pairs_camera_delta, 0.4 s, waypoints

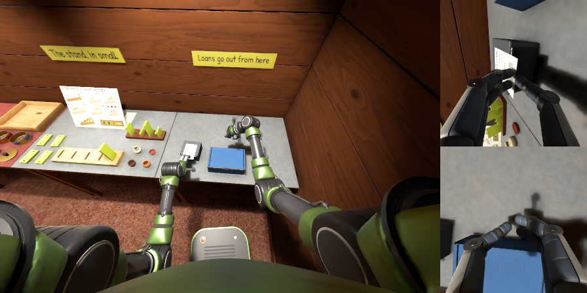R 78 -64 961, -3 21 98, 100 -8 5, 6, tips 0 -12 145, 12 11 147, -12 11 147. L -206 76 919, 12 -43 89, -7 89 44, 0, tips 0 9 147, 12 -9 147, -12 -9 148. Base. Head -3 56. Camera 1685, 0 -56 -83

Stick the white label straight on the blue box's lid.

R: position x=+0 y=+0 z=+0 grip=+1 thumb thumb_x=+0 thumb_y=+0 thumb_z=+0 index index_x=+0 index_y=+0 index_z=+0 middle middle_x=+0 middle_y=+0 middle_z=+0 | L: position x=+0 y=-11 z=-14 rotation rx=+0.2 ry=+0.0 rz=+0.0 grip=-1 thumb thumb_x=+0 thumb_y=-16 thumb_z=-8 index index_x=+0 index_y=+9 index_z=-5 middle middle_x=+0 middle_y=+12 middle_z=-6 | base forward=+0 left=+0 turn_left=+0.0
